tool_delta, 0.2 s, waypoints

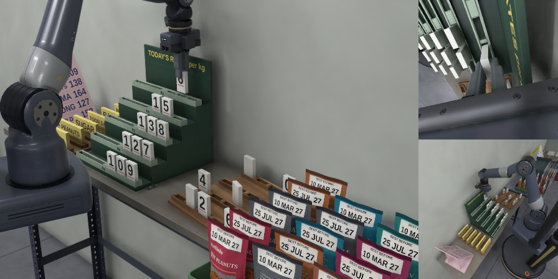R -89 491 1764, 0 100 0, 74 0 67, 11. Base. Camera 762, -1 37 93, 100 2 0

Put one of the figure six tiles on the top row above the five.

R499498506500500500489 B500501500
